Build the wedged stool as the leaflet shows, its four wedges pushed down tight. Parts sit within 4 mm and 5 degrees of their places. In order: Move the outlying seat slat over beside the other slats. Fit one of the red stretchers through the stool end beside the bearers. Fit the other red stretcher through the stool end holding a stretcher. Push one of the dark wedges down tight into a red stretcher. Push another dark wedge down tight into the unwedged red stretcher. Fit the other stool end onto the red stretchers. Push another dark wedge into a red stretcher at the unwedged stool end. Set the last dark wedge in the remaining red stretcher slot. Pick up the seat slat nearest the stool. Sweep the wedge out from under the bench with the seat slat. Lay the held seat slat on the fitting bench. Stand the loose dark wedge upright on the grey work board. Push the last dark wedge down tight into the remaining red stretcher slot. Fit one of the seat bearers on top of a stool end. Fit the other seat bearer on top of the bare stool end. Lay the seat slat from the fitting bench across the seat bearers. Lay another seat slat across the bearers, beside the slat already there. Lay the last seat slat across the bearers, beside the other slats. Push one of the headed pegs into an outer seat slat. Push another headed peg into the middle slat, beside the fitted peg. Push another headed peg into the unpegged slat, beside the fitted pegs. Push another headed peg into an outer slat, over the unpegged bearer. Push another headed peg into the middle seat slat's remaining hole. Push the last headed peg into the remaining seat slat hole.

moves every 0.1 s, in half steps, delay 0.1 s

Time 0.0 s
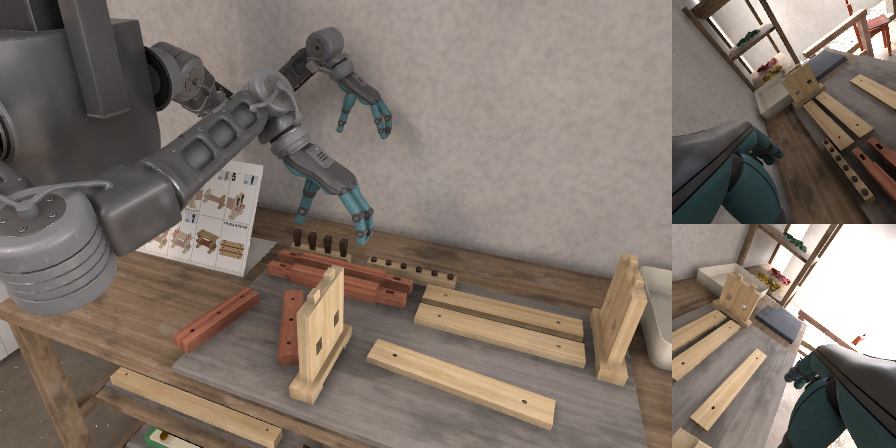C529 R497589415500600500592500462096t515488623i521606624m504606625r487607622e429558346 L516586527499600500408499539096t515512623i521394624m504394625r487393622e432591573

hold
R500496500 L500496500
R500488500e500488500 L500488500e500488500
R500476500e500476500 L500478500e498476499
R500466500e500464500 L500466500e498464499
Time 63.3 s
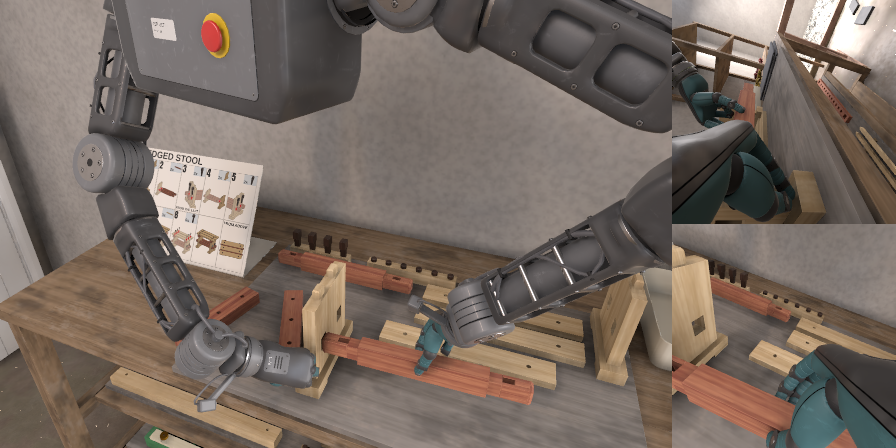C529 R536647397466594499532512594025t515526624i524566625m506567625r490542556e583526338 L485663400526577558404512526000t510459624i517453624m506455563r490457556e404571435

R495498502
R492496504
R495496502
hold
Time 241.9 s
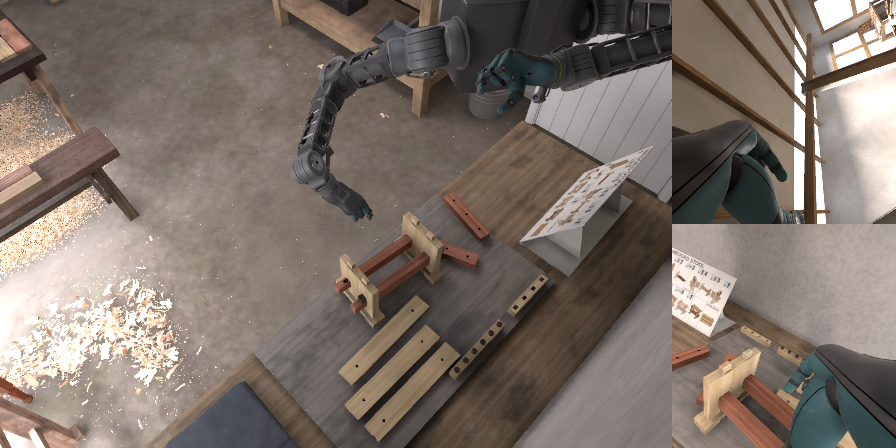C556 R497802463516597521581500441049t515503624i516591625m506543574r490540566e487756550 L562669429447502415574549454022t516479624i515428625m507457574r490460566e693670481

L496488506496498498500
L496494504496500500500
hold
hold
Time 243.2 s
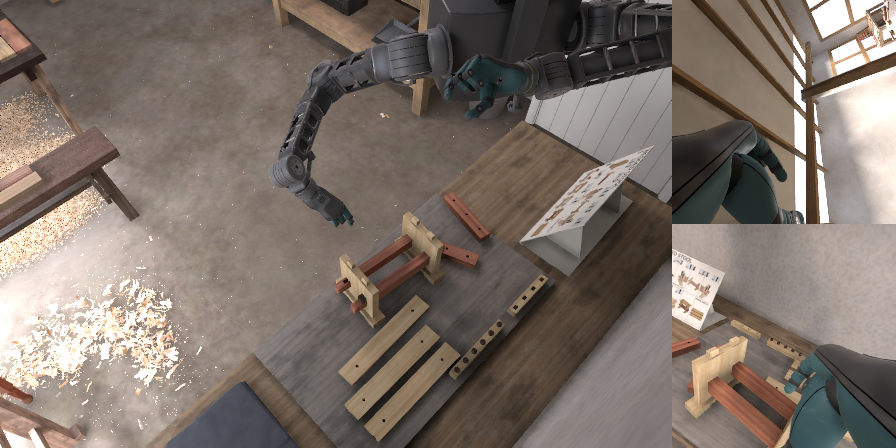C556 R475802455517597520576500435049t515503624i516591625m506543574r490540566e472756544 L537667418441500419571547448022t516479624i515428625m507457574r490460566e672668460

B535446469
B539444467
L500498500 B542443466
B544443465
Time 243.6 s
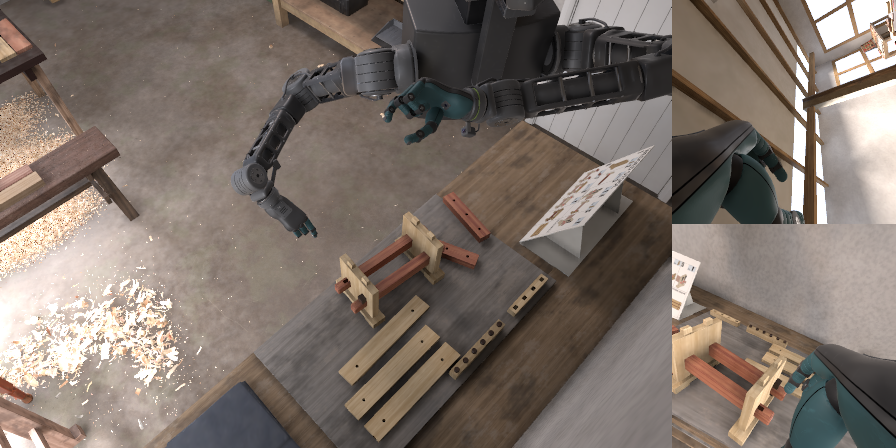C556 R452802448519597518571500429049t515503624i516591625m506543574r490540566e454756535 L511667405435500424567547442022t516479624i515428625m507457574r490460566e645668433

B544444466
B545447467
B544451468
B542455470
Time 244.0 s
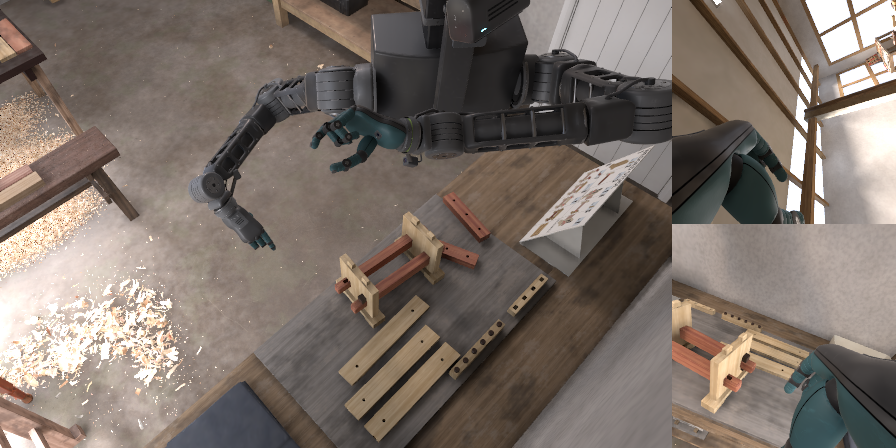C556 R425802439520597516563500423049t515503624i516590625m506543574r490540566e436756526 L479667391427500431561547436022t516479624i515428625m507457574r490460566e616668405

B539460473
B535465476
B530471480
B525478484
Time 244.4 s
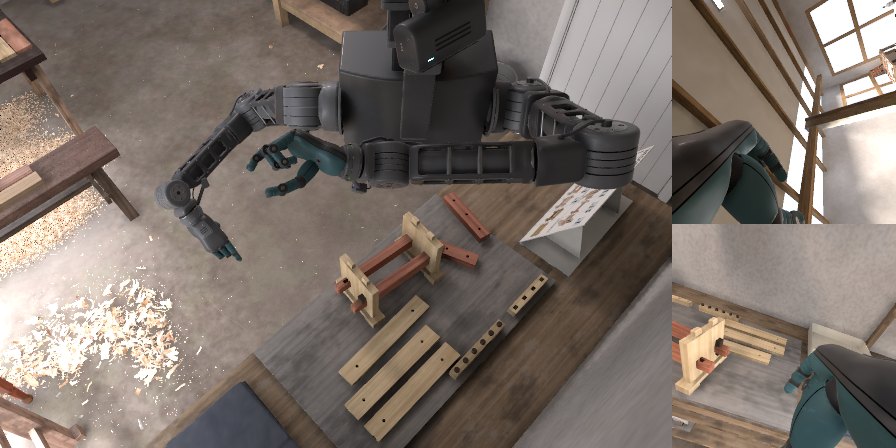C556 R405802433522597515557500418049t515503624i516590625m506543574r490540566e423756519 L455666381422500437555547432022t516479624i515428625m507457574r490460566e594668386

B518485488
B510491493
hold
hold
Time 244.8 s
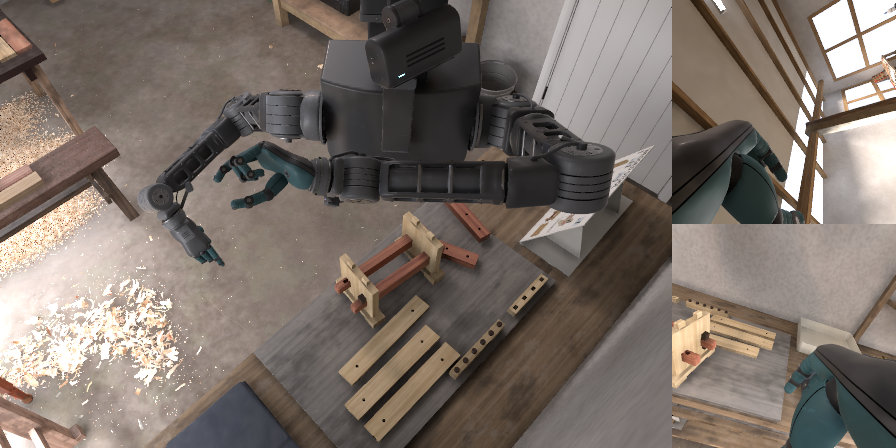C556 R397802431522597514555500416049t515503624i516590625m506543574r490540566e419756516 L446667377420500439553547430022t516479624i515428625m507457574r490460566e587668379

R519512489 B500500500
R537522476502498498500
R558534461504496496500
R571542452504494496500
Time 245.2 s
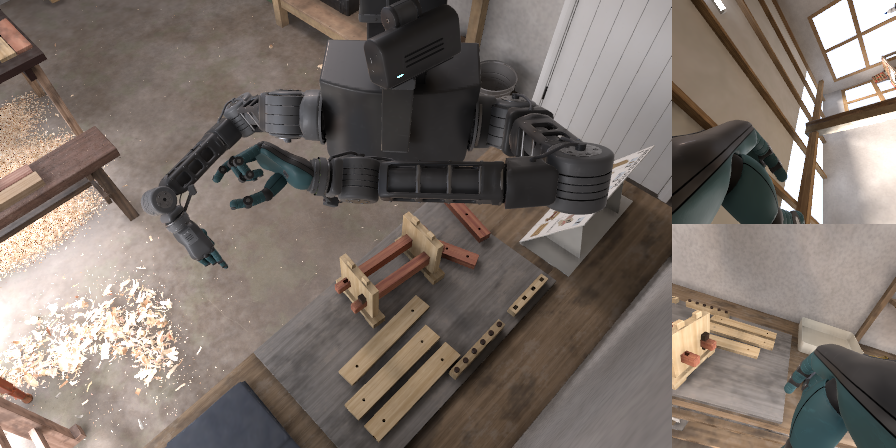C556 R403805428523596515555500417049t515503624i516590625m506543574r490540566e419758515 L446667377420500439553547430022t516479624i515428625m507457574r490460566e587668379

R583548445504494496500
R587550443504494496500
R587552441504494496500
R587552441502496494500
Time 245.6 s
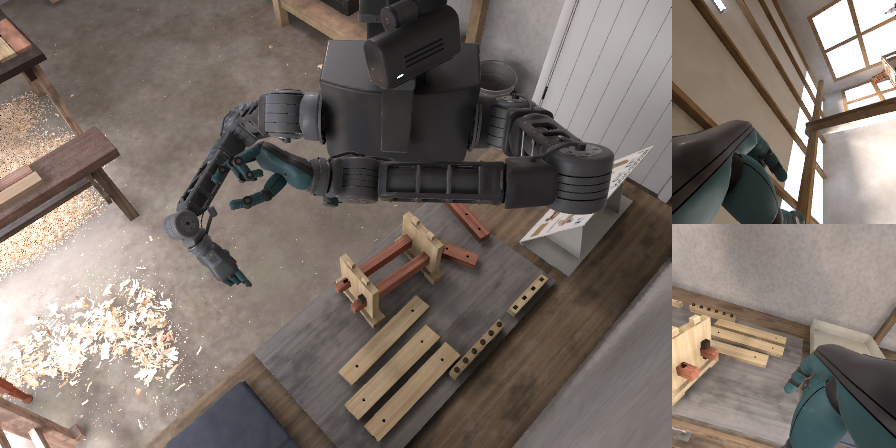C556 R420815416525595520559501419049t515503624i516590625m506543574r490540566e418763507 L446667377420500439553547430022t516479624i515428625m507457574r490460566e587668379

R587552443502496494500
R587552443504494494500
R587552443504494496500
R585552441504496496500
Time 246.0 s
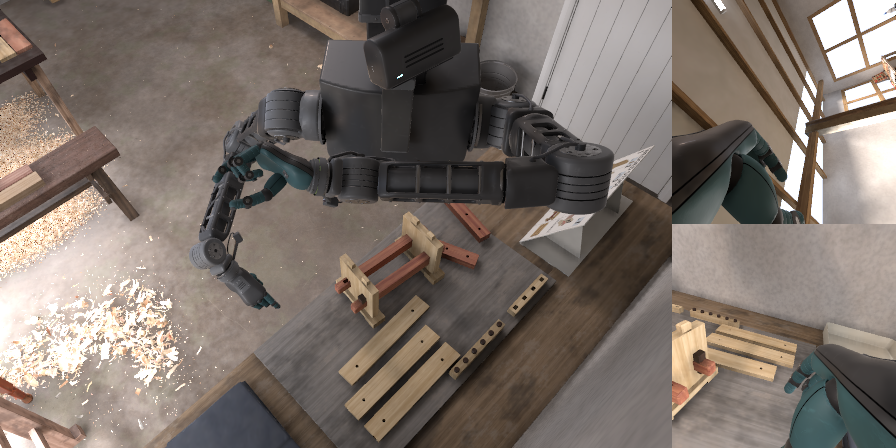C556 R438826404528593524563501422049t515503624i516590625m506543574r490540566e419771496 L446667377421500439553547430022t516479624i515428625m507457574r490460566e587668379

R587552443504496496500
R587550443502494494500e536544434
R587550443502494494500e542542432
R587552443504494496500e544538429
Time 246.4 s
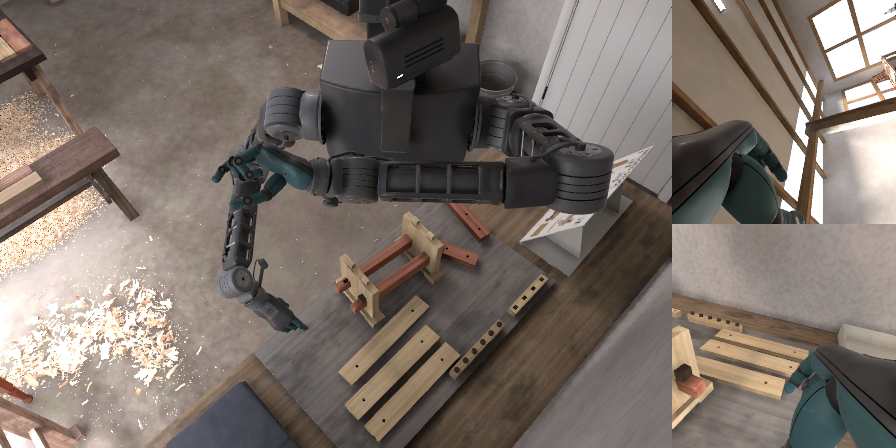C556 R459838391531591528566500425049t515503624i516590625m506543574r490540566e426780482 L446667377420500439553547430022t516479624i515428625m507457574r490460566e587668379

R587552441504494496500
R587552443504496496500
R583558445504496496500
R577564448502496496500
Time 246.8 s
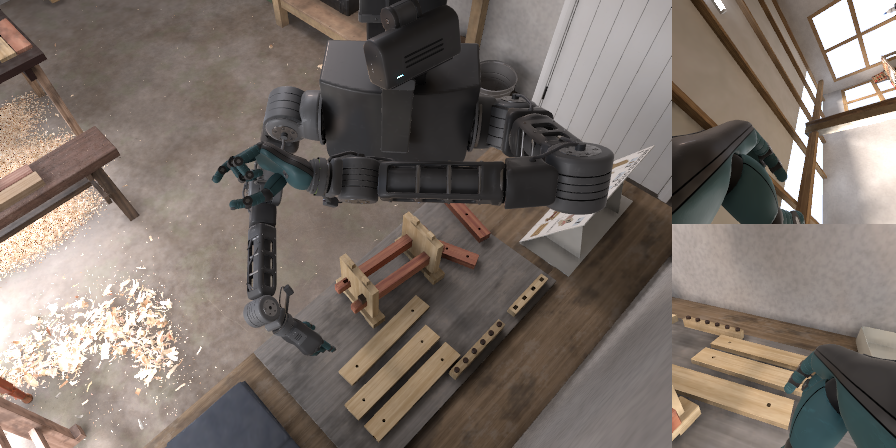C556 R475847381533589532569501427049t515503624i516590625m506543574r490540566e436786466 L446667377420500439553547430022t516479624i515428625m507457574r490460566e587668379

R561572453
R546576461500498498500
R531566472e517496441
R519548481e498492456
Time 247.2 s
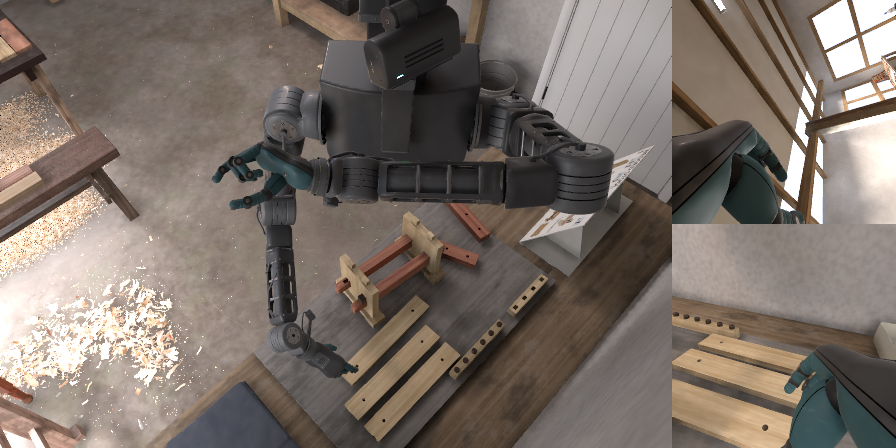C556 R488862372534588534570500429049t515503624i516590625m506543574r490540566e444787451 L446667377420500439553547430022t516479624i515428625m507457574r490460566e587668379

R504526492e493494478
R500510498
hold
hold
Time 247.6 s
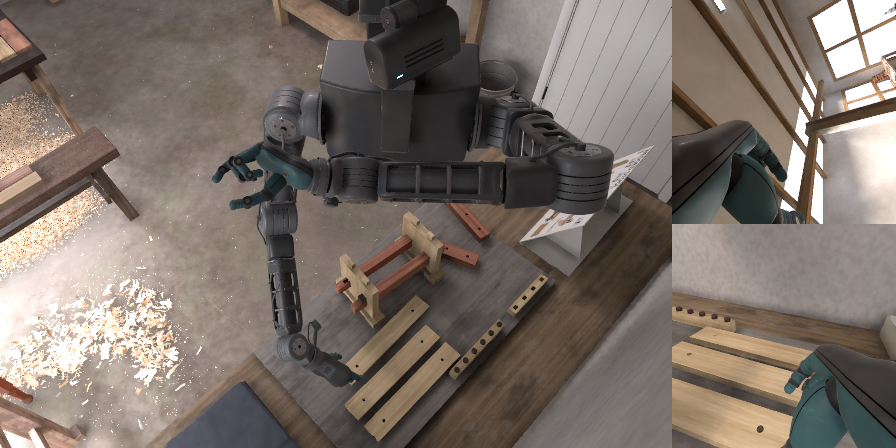C556 R489867370534588533570500429049t515503624i516590625m506543574r490540566e443786448 L446667377420500439553547430022t516479624i515428625m507457574r490460566e587668379

hold
hold
R500504500496502504500t500501500i500499500
R500510502490502509500
R502512504489500511500
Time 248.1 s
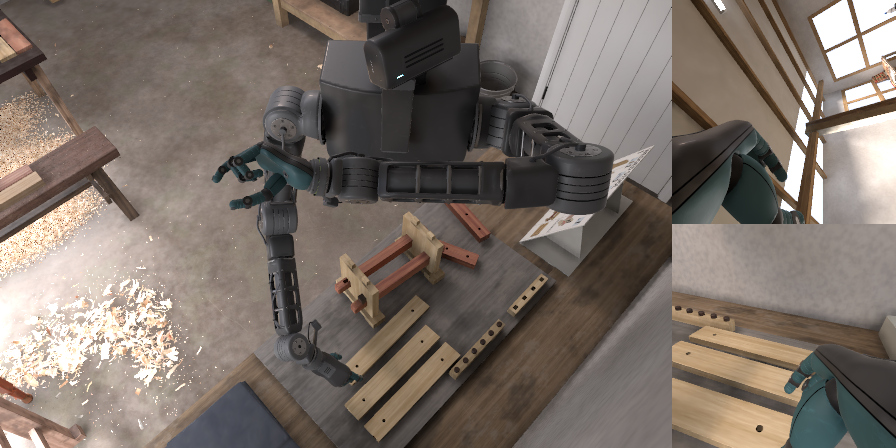C556 R489868370532590530570500428048t515504624i516590625m506543574r490540566e443786450 L446667377420500439553547430022t516479624i515428625m507457574r490460566e587668379

R502512502489500511500i499499500
R500512500491500511500
R500512502491500511500
R500512502489500511500
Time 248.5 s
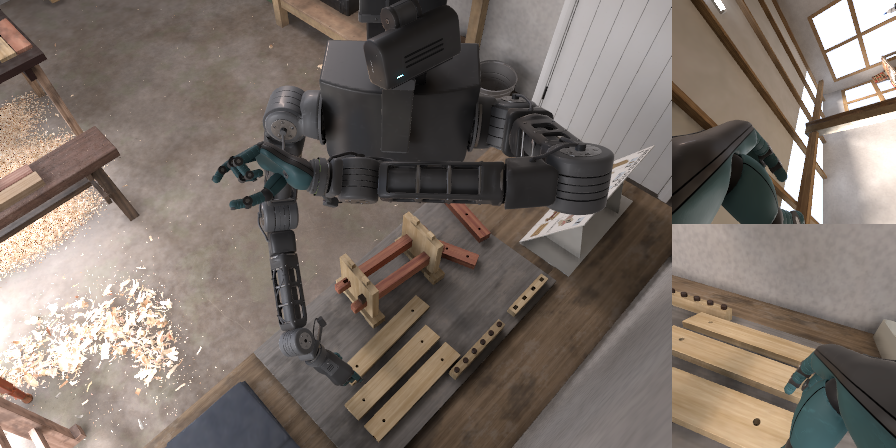C556 R489871370525594524570500428047t515504624i515589625m506543574r490540566e443787453 L446667377420500439553547430022t516479624i515428625m507457574r490460566e587668379

R500512502491500511500
R500518502494500506500
R500524500
R502526500
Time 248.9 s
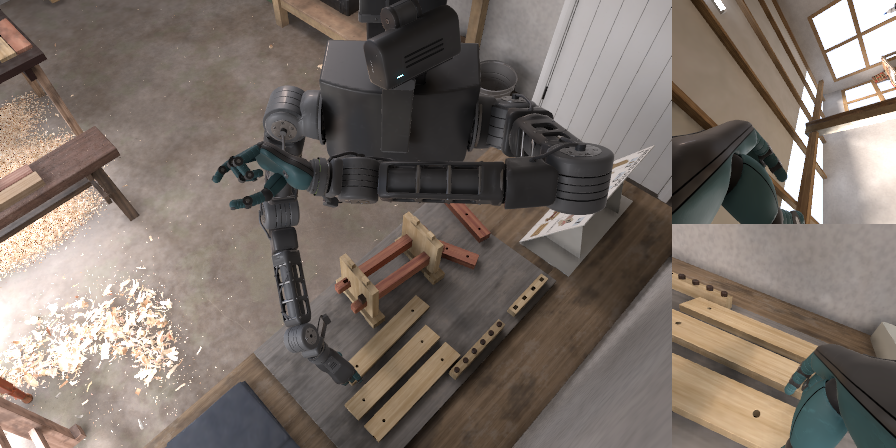C556 R489874370520596519570500428047t515504624i515589625m506543574r490540566e444787453 L446667377420500439553547430022t516479624i515428625m507457574r490460566e587668379

R500524500e499496484
R500518500e491496486
R496510498e489496491
hold
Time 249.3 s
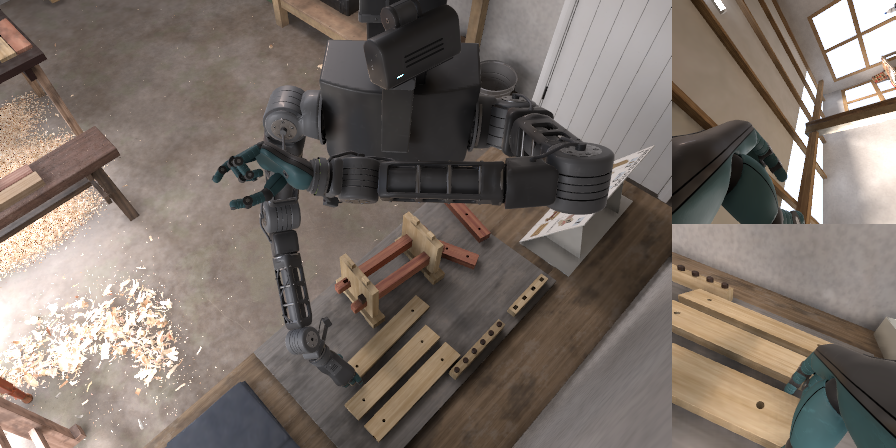C556 R489878370520596519570499428047t515504624i515589625m506543574r490540566e443787451 L446667377420500439553547430022t516479624i515428625m507457574r490460566e587668379

hold
hold
Rt500507500i500495500
hold
Rt500507500i500495500
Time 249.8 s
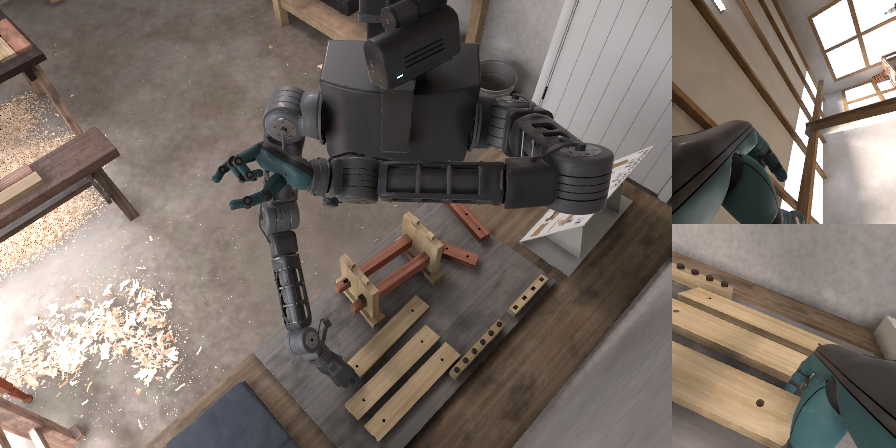C556 R489879370520596519570499428043t515507624i515587625m506543574r490540566e443787451 L446667377420500439553547430022t516479624i515428625m507457574r490460566e587668379

Rt500506500i500495500
Ri501500500
Rt500504500
Ri501495500
Rt500510499i500487499m500500498r500500498
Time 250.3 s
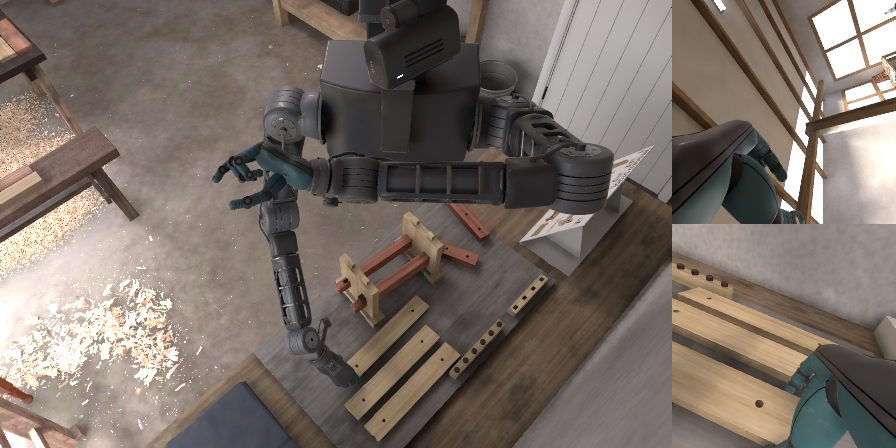C556 R489879370520596519570499428036t515513624i515584625m506543574r490540566e443787451 L446667377420500439553547430022t516479624i515428625m507457574r490460566e587668379

Rt501517498i501479498m500500497r500500497
Rt501520497i501480497m500500497
Rt501522497i502479497m500500497r500500497
Rm500500497r500500497
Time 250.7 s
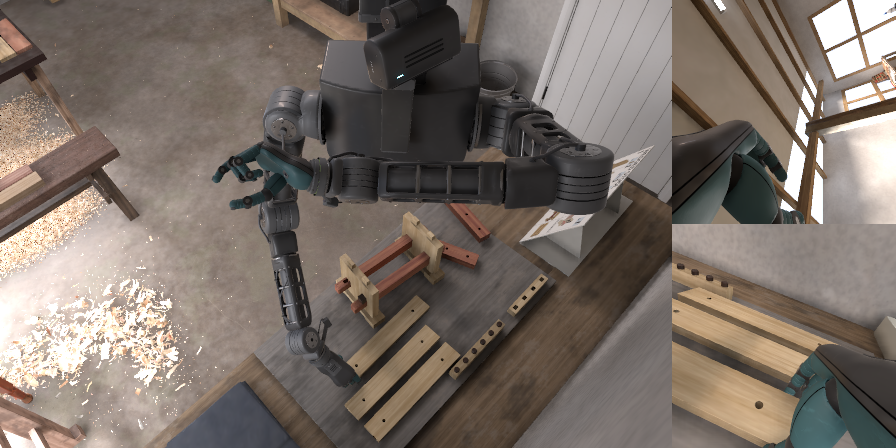C556 R489879370520596519570499428033t515513624i515581625m506543570r490540562e443787451 L446667377420500439553547430022t516479624i515428625m507457574r490460566e587668379

Rm500500497
Rt501521497m500500497r500501497
hold
R500502500m500500497r500501497
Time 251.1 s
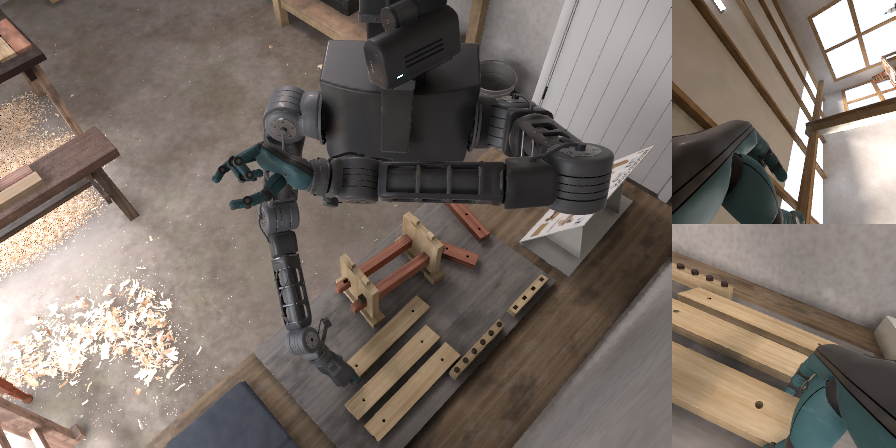C556 R489879370520596519570500428033t515514624i515581625m506543567r490541559e443787451 L446667377420500439553547430022t516479624i515428625m507457574r490460566e587668379

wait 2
Rm500501498r500501499
hold
R500500500
hold
R500498500t500522496m500501499r500501499
R500496500
R500494500
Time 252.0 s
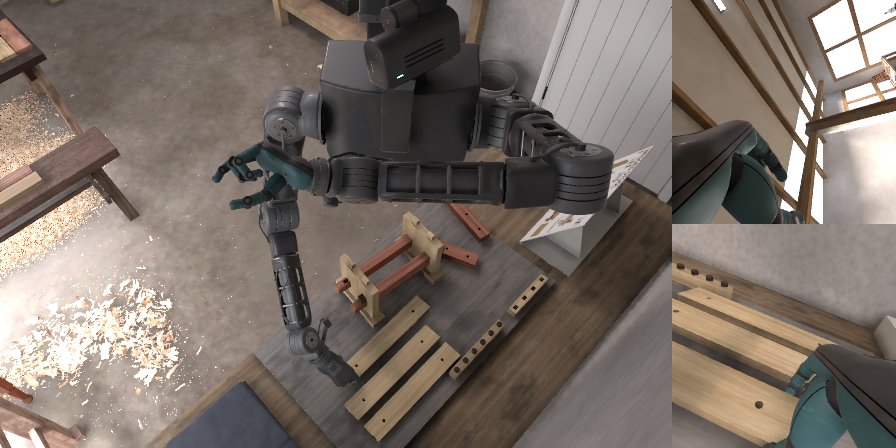C556 R489878370520596519570500428034t515514624i515581625m506545563r490543556e443787451 L446667377420500439553547430022t516479624i515428625m507457574r490460566e587668379

hold
R500490500498500502500
R502480500496500504500
R504474502494500506500
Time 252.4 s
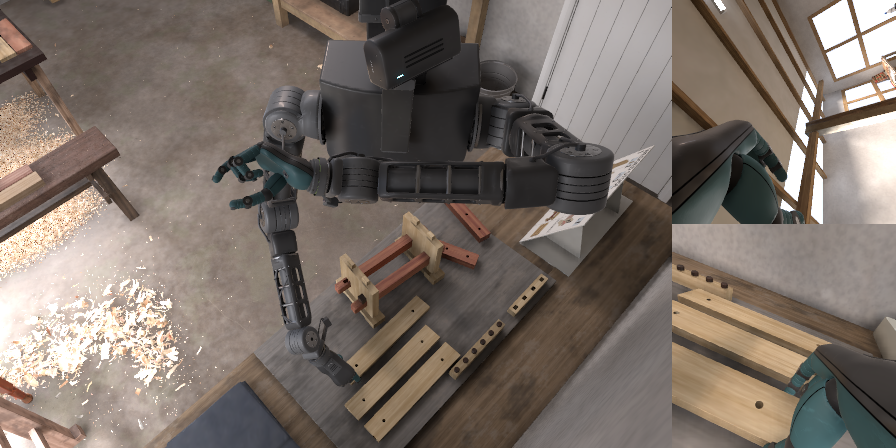C556 R489877370519597518570500428034t515514624i515581625m506545562r490543555e442787453 L446667377420500439553547430022t516479624i515428625m507457574r490460566e587668379

R506472502492500506500
R506470502492500506500
R504470502492498506500
R502478502
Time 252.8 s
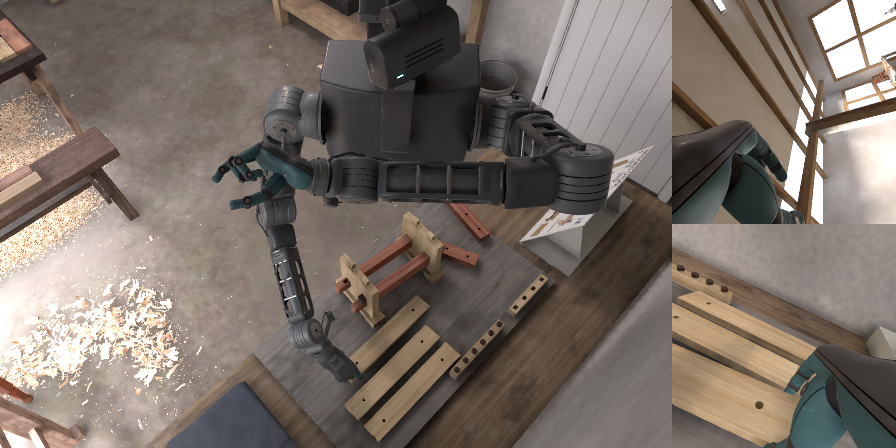C556 R490871370514598513570499428034t514514624i515581625m506545562r490543555e440787457 L446667377420500439553547430022t516479624i515428625m507457574r490460566e587668379

R502490500498500502500
hold
hold
R500498500
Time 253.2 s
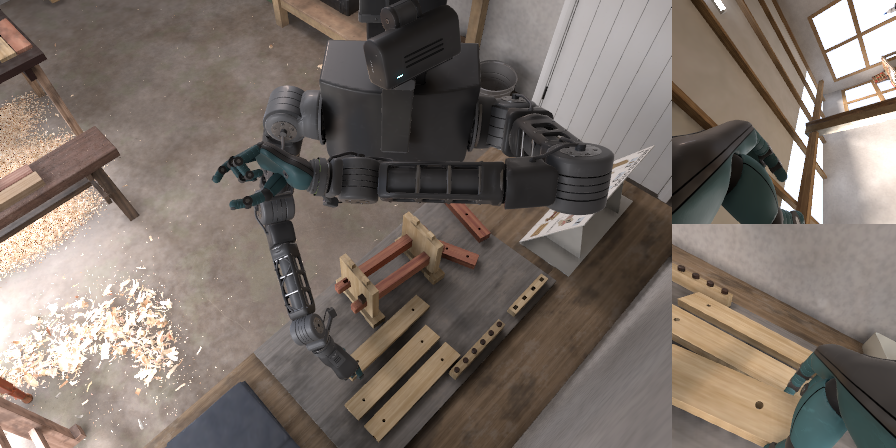C556 R490869370513599512570499428034t514514624i515581625m506545562r490543555e440787458 L446667377420500439553547430022t516479624i515428625m507457574r490460566e587668379

hold
R498488498
R496468494498500502500
R491450490496500504500
R489444491494500504500
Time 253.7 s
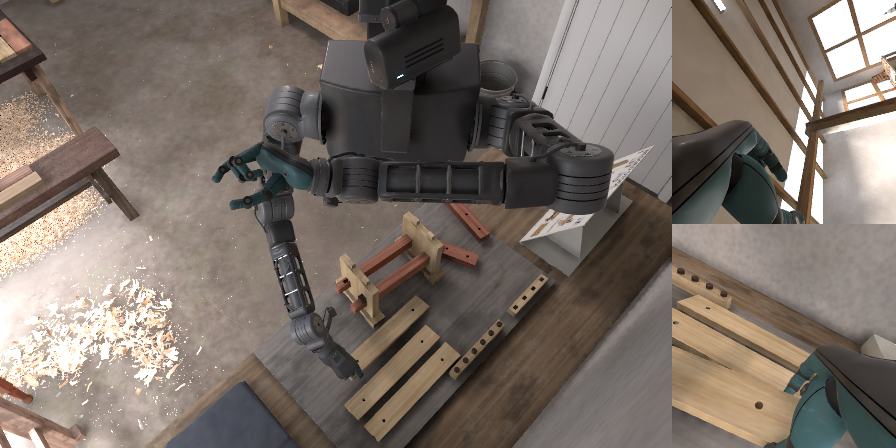C556 R489864369512599511570499428034t514514624i515581625m506545562r490543555e438786460 L446667377420500439553547430022t516479624i515428625m507457574r490460566e587668379

R491444490496500504500
R491442490496498504500
R491440488496498504500
R491442488496500504500
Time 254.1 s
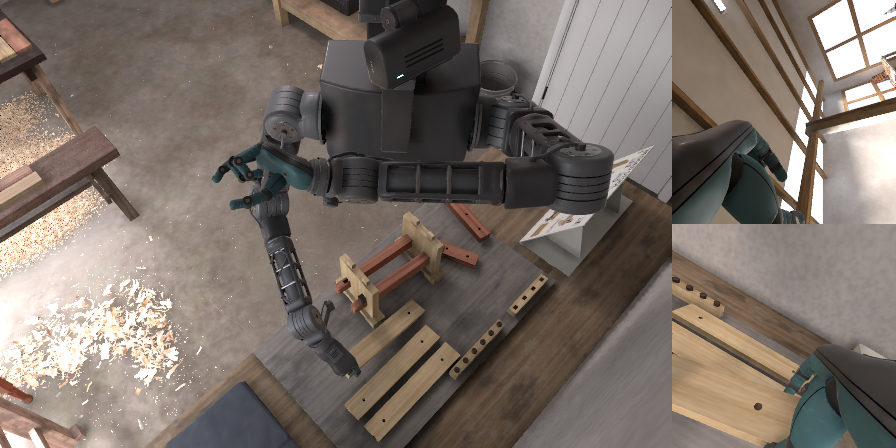C556 R487852367508599507570499429034t514514624i515581625m506545562r490543555e434785461 L446667377420500439553547430022t516479624i515428625m507457574r490460566e587668379

R491444488496500504500
R489444489496500502500t502521497
R487444487496500502500
R487448487
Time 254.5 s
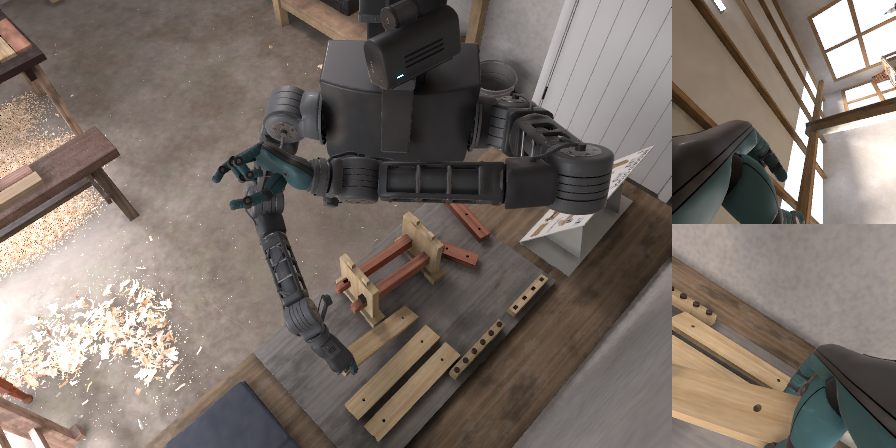C556 R485841365506600504570499429034t514514624i515581625m506545562r490543555e431784461 L446667377420500439553547430022t516479624i515428625m507457574r490460566e587668379

R487450487498500502500
R487452487498500502500
R487452487498500502500
R485452485498500502500
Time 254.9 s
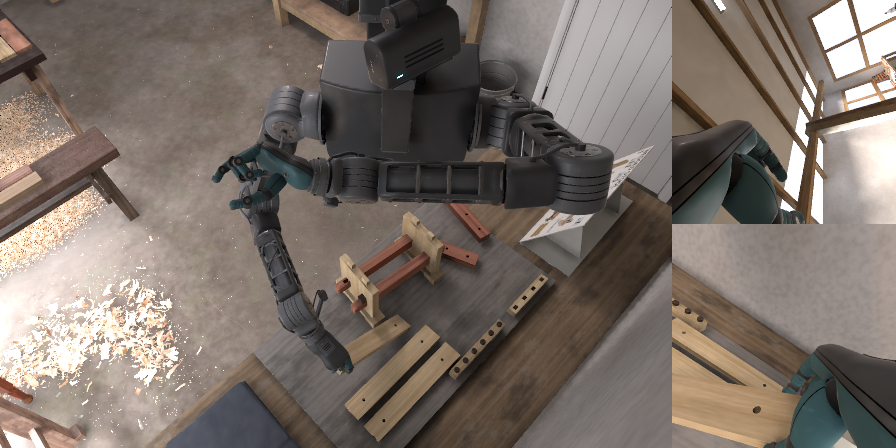C556 R482830362504600503570499429034t515514624i515581625m506545562r490543555e428783459 L446667377420500439553547430022t516479624i515428625m507457574r490460566e587668379

R485452483498500502500
R485450485498500502500
R487450487498500502500e495496486
R489450489498500502500
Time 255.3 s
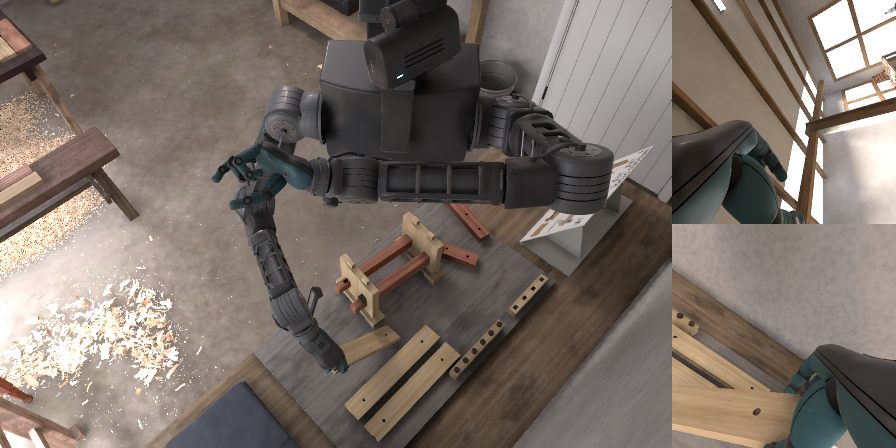C556 R479820359502600501570499429034t515514624i515581625m506545562r490543555e426782456 L446667377420500439553547430022t516479624i515428625m507457574r490460566e587668379

R494454492498500502500
R500456498
R506462506
R513468511
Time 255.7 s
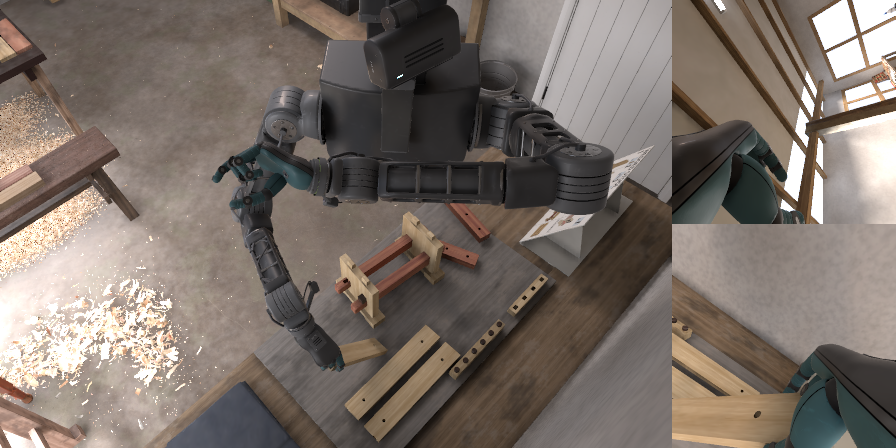C556 R478811358501600500570499429034t515514624i515581625m506545562r490543555e425781454 L446667377420500439553547430022t516479624i515428625m507457574r490460566e587668379

R517472515500500500500
R519476517
R521478519
R521480519
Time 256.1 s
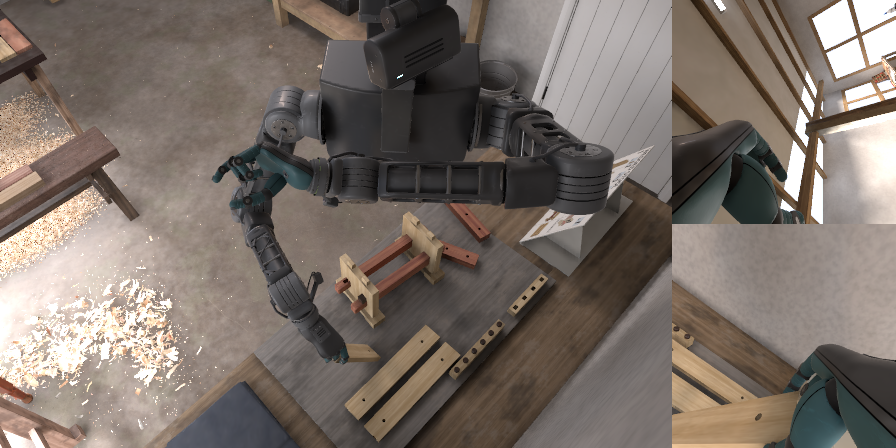C556 R482805361501600500570499429034t515514624i515581625m506545562r490543555e425781455 L446667377420500439553547430022t516479624i515428625m507457574r490460566e587668379

R519482517
R515486515
R515488515
R515490515
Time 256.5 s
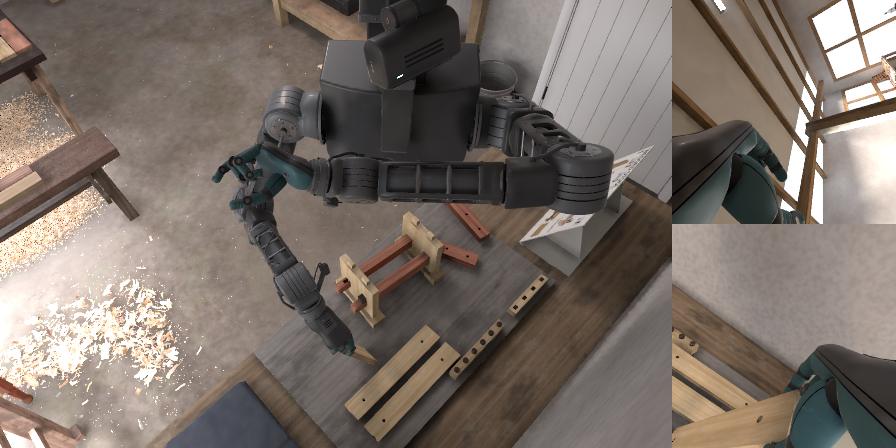C556 R485802365501600500570499429034t515514624i515581625m506545562r490543555e426782456 L446667377420500439553547430022t516479624i515428625m507457574r490460566e587668379

R517490515
R515490515
R515490515
R515488513
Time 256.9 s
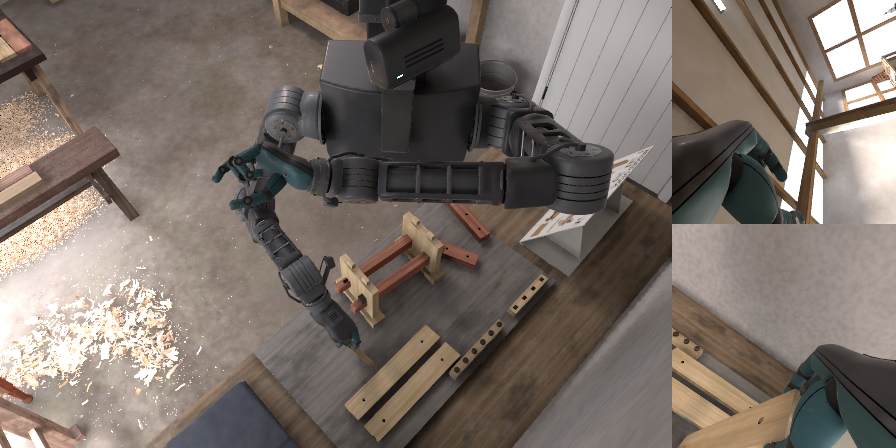C556 R488800368501600500570499429034t515514624i515581625m506545562r490543555e427782457 L446667377420500439553547430022t516479624i515428625m507457574r490460566e587668379

R515488513
R513486511
R511484509
R506482506
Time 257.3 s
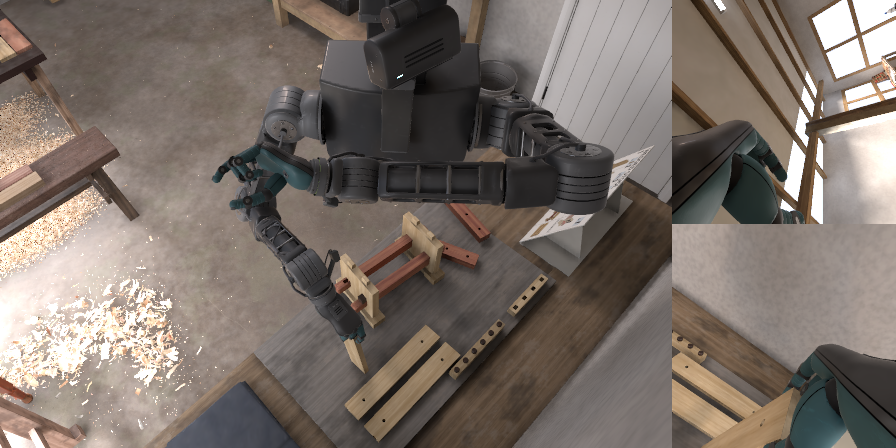C556 R491798371501600500570499429034t515514624i515581625m506545562r490543555e427782457 L446667377420500439553547430022t516479624i515428625m507457574r490460566e587668379

R504480504t503522496
R504480504
R504480502
R502480502
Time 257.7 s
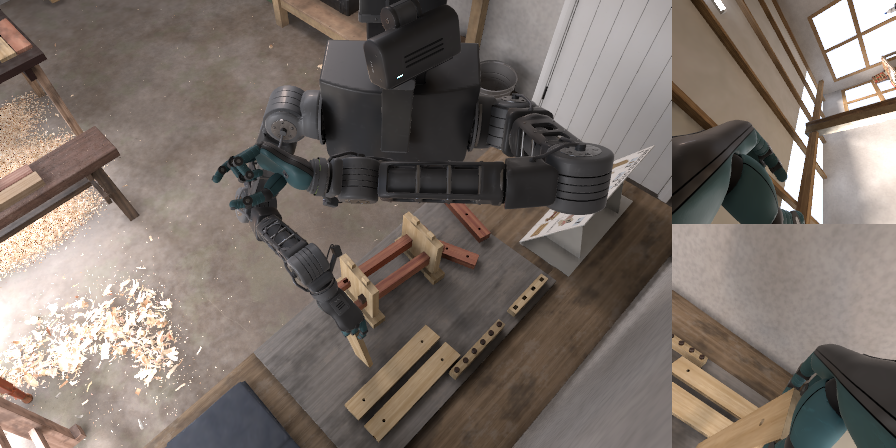C556 R492794372501600500570499429034t516514624i515581625m506545562r490543555e428782455 L446667377420500439553547430022t516479624i515428625m507457574r490460566e587668379

R500484502e508502496
hold
hold
hold
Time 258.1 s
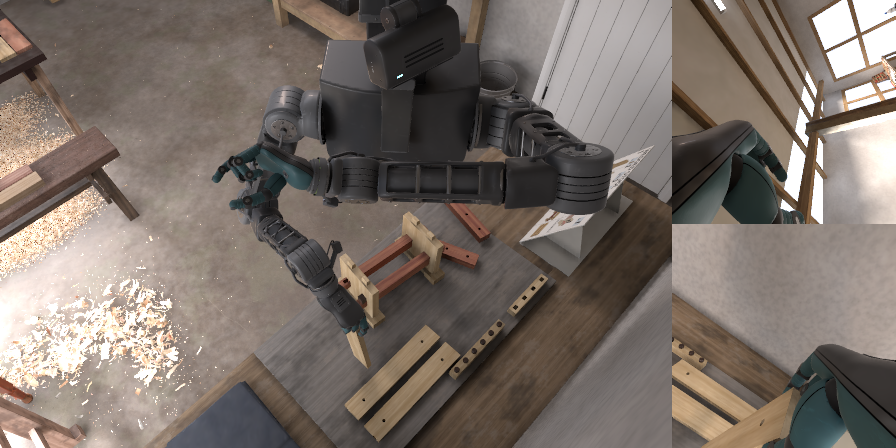C556 R492791372501600500570499429034t516514624i515581625m506545562r490543555e429783455 L446667377420500439553547430022t516479624i515428625m507457574r490460566e587668379

R480498509500496500500
R459496518500492500500
R443496525500488500500t500522496
R441494527500488500500
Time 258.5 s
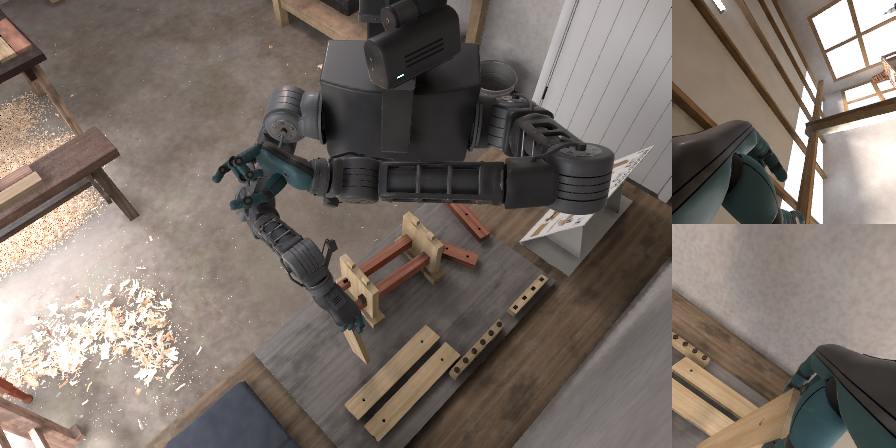C556 R487791375501600500573499431034t516514624i515581625m506545562r490543555e423780459 L446667377420500439553547430022t516479624i515428625m507457574r490460566e587668379

R438494530500488500500
R436494530500488500500
R437496528500488500500e462474542
R439496527500488500500e466474542
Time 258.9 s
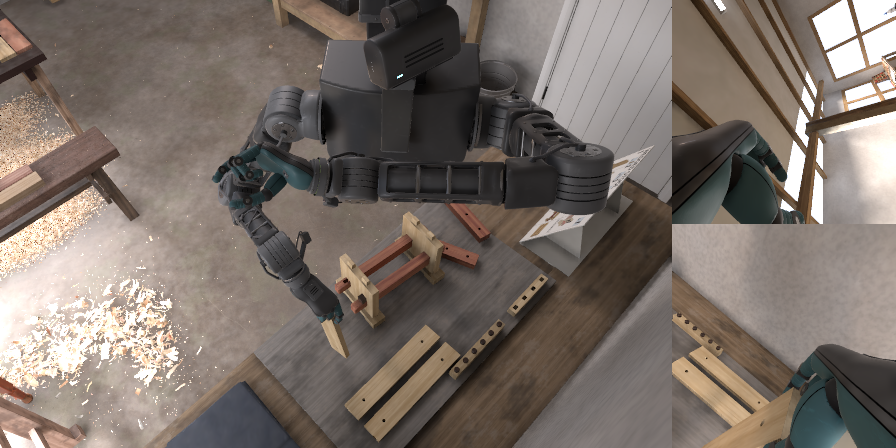C556 R474790381501600499578499438034t515514624i515581625m506545562r490543555e413775468 L446667377420500439553547430022t516479624i515428625m507457574r490460566e587668379

R438496530502488502500e466470542
R436494530502486502500e468468540
R437494528502486500500
R438496530500488500500
